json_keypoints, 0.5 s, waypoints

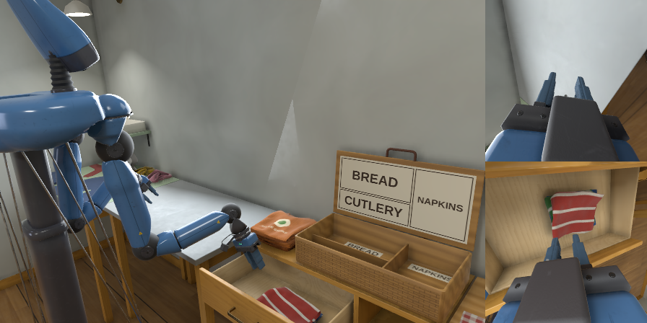R 448 -445 818, 17 -38 -91, 0 -92 38, 26. L 426 268 930, 56 0 -83, -83 0 -56, 40. Base. Camera -356 -1269 1547, 66 71 -27, 72 -69 -7
{"right": {"points": [427.0, -399.7, 927.2, 447.9, -423.8, 809.2, 447.8, -466.6, 827.1]}, "left": {"points": [358.1, 267.3, 1028.7, 401.2, 267.6, 912.8, 450.6, 267.5, 946.6]}, "base": [0.0, 0.0, 0.000]}

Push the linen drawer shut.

{"right": {"points": [281.7, -525.4, 942.1, 336.9, -492.4, 838.1, 336.9, -538.6, 833.8]}, "left": {"points": [358.4, 267.1, 1028.7, 401.9, 267.5, 913.0, 450.5, 267.3, 946.3]}}
